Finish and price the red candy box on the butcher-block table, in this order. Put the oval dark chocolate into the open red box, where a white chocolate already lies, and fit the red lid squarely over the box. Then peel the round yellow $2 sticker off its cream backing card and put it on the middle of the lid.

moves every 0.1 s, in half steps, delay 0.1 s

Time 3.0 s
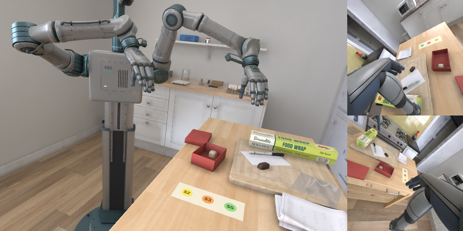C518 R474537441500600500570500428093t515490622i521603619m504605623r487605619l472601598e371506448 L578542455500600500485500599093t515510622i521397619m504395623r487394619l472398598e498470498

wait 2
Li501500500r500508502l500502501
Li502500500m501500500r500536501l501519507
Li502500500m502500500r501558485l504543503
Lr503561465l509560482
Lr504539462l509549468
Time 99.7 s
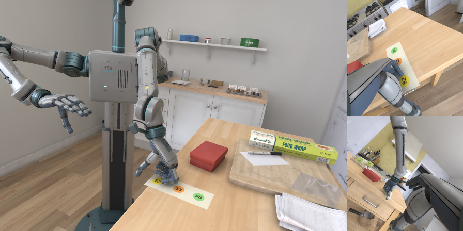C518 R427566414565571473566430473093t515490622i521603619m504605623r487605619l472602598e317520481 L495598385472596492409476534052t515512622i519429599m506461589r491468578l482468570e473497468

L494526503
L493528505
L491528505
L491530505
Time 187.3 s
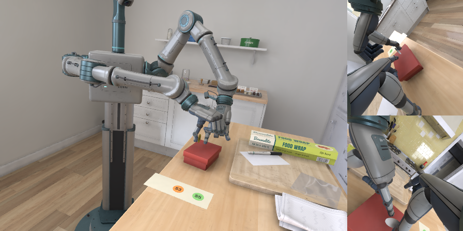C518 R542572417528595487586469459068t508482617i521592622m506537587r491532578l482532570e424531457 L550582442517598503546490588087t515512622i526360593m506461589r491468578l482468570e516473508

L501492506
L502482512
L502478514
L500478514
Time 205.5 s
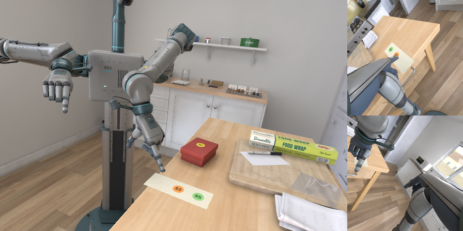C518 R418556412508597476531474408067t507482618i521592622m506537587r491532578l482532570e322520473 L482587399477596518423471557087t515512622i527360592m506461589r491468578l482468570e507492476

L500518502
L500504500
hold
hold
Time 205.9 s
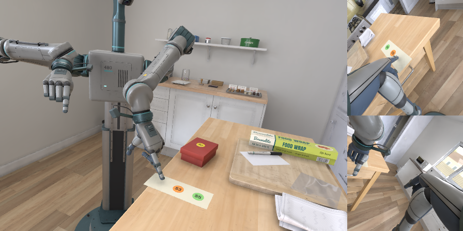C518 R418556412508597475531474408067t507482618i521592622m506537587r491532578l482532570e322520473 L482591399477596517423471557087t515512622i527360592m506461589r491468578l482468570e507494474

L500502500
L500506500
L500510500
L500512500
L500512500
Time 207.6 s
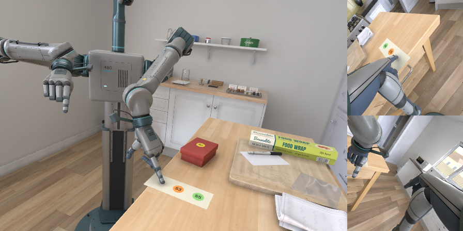C518 R418556412508597475531474409067t507482618i521592622m506537587r491532578l482532570e322520473 L482595399477596517423471557087t515512622i527358590m506461589r491468578l482468570e506495473

L510502497i500499499
L513502494i500498497
L519504493i499499498
L525502490i499498497
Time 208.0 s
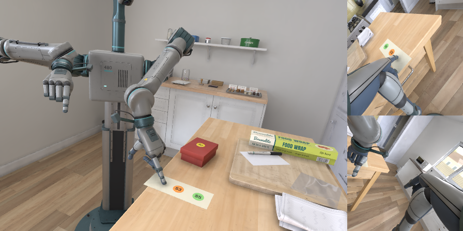C518 R418556412508597475531474409067t507482618i521592622m506537587r491532578l482532570e322520473 L484595398477596517423471557088t515512622i527358590m506461589r491468578l482468570e507495473

L527500488500498500500i499499498
L527502488i499503503
L529502488i500504505
L529502488i500504506
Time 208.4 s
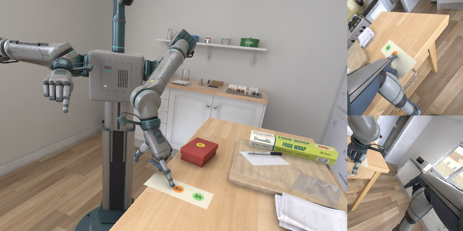C518 R418556412508597475531474409067t507482618i521592622m506537587r491532578l482532570e322520473 L489595396477596517423471556088t515512622i526356587m506461589r491468578l482468570e509497473

L527504488i501504506
L529504488i501504506
L529504490i501506507
L527504490i501503504
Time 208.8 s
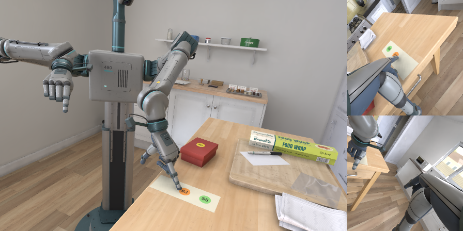C518 R418556412508597475531474409067t507482618i521592622m506537587r491532578l482532570e322520473 L496595393477596516422472557087t515512622i527360593m506461589r491468578l482468570e511499473

L523506493i500498498
L517506493i498496494
L512504496i497496494
Li496496494
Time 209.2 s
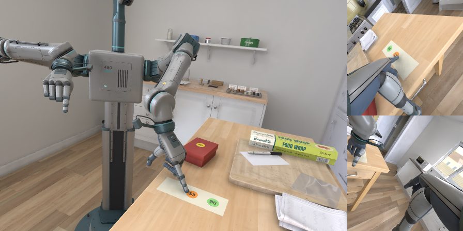C518 R418556412508597475531474409067t507482618i521592622m506537587r491532578l482532570e322520473 L501595391478596516422472557087t515512622i528359591m506461589r491468578l482468570e512500473

Li497496494
Li500497495
Li502502503
L500494500i502505507
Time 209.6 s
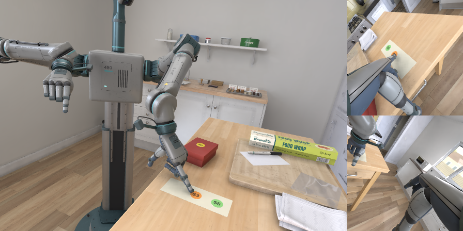C518 R418556412508597475531474408067t507482618i521592622m506537587r491532578l482532570e322520473 L501595391477596517422471556090t515512622i524354584m506461589r491468578l482468570e513501473

L498474500
L494450503500502500500i501503505
L487428506500504498500
L479414509497506496500e498458529
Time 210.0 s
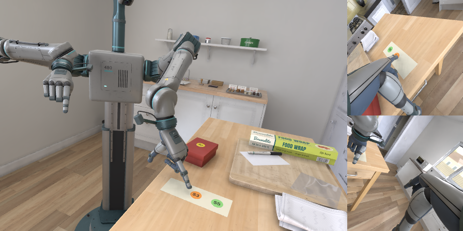C518 R418556412508597476531474408067t507482618i521592622m506537587r491532578l482532570e322520473 L501590391477596517423471557087t515512622i526359591m506461589r491468578l482468570e513498474

L474406514495508495500e499454535
L469404523495512493500e496450541
L467410539495514491500e497446551
L468420557495516491500
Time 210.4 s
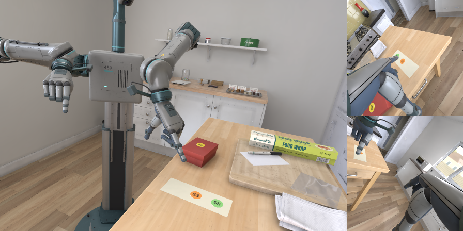C518 R418556412508597476531474408067t507482618i521592622m506537587r491532578l482532570e322520473 L495570394482597515425477562087t515512622i527360592m506461589r491468578l482468570e512487482

L473440577493516493500
L477458590493514493500e520456582
L481470594495514493500
L484476587495512495500e523478577
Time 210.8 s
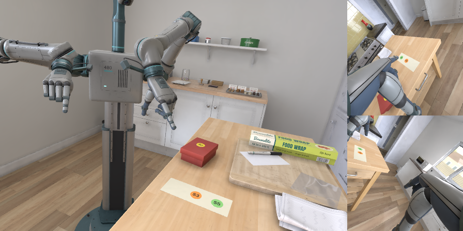C518 R418556412509597475531474409067t507482618i521592622m506537587r491532578l482532570e322520473 L490556410490599510432486572087t515512622i527360592m506461589r491468578l482468570e514476498

L487480575495510497500e537498561
L490486554497508496500e544512538
L496494529e527512516
hold
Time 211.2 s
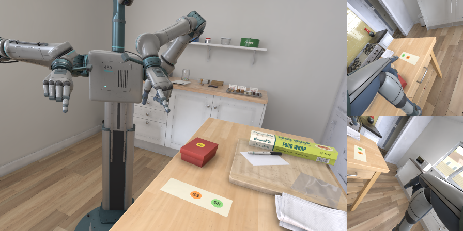C518 R418556412509597475531474409067t507482618i521592622m506537587r491532578l482532570e322520473 L487551425494600507437491577087t515512622i527360592m506461589r491468578l482468570e521474512

hold
L498500498
hold
Rt503503502i497504499 Lt500498500i498504504m500503498
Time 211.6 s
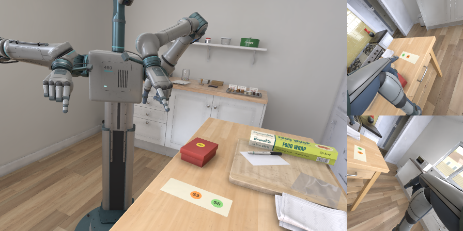C518 R418556412508597476531474408067t507482618i521592622m506537587r491532578l482532570e322520473 L487551427495600507438491578087t515512622i527360592m506461589r491468578l482468570e522475512

Rt508508504i495511496 Li491528522
Li489532524
hold
Li497515507
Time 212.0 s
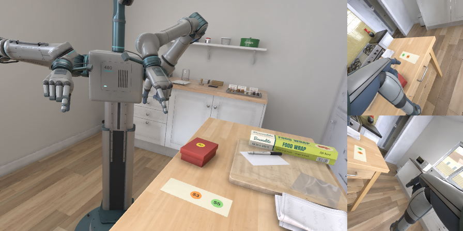C518 R418556412508597475531474408066t512487620i518599620m506537587r491532578l482532570e322520473 L487551427495600507438491578076t515510622i521374606m506463587r491468578l482468570e522475512

hold
hold
hold
Ri499500500
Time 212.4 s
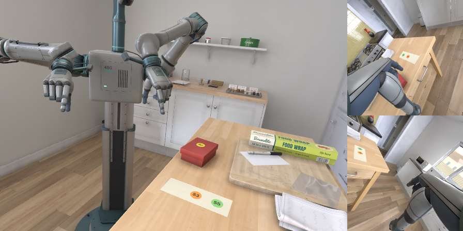C518 R418556412508597475531474409065t515490622i516603619m506537587r491532578l482532570e322520473 L487551427495600507438491578065t515510622i516396618m506463587r491468578l482468570e522475512

hold
hold
hold
hold
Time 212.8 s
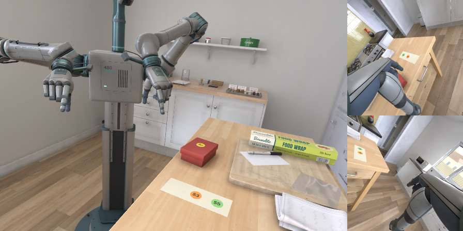C518 R418556412508597475531474408065t515490622i515603619m506537587r491532578l482532570e322520473 L487551427495600507438491578065t515510622i516396618m506463587r491468578l482468570e522475512

hold
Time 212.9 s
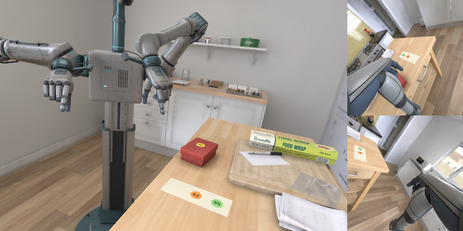C518 R418556412508597475531474408065t515490622i515603619m506537587r491532578l482532570e322520473 L487551427495600507438491578065t515510622i516396618m506463587r491468578l482468570e522475512

hold
hold
hold
hold
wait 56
done
